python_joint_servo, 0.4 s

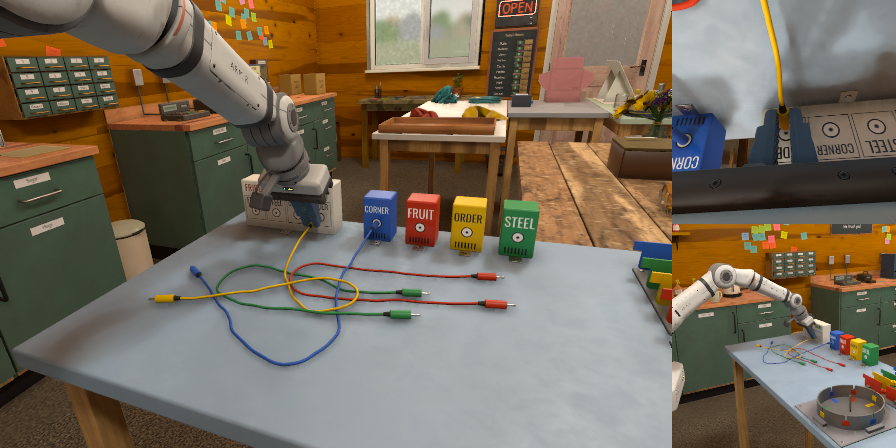R joints -22 52 67 -5 31 9, 798 287 47, 48 14 -86, -29 96 0, 10. Torso joints 383. Camera 290 -189 312, 72 59 -37, 62 -78 -4
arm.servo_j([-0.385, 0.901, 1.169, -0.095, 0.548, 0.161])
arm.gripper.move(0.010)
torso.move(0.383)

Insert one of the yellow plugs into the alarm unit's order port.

arm.servo_j([-0.383, 0.943, 1.086, -0.087, 0.588, 0.150])
arm.gripper.move(0.000)
